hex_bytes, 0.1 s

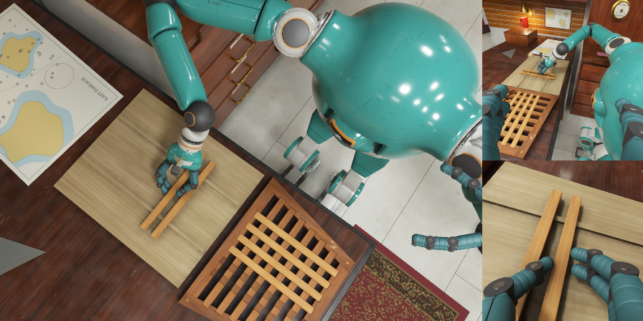R -176 1020 244, -36 76 -54, -92 -18 35, 20, tips 0 -20 146, 12 18 147, -12 18 146. L 354 709 139, -82 38 44, 46 -3 89, 126, tips 0 75 145, 12 -74 147, -12 -74 147. Base. Camera 1836, 0 95 30, 100 0 0

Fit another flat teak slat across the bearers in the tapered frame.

7EF81080C800800800D6A800800800800800800800800800800800800800800800000800800800800800800800800800800800800
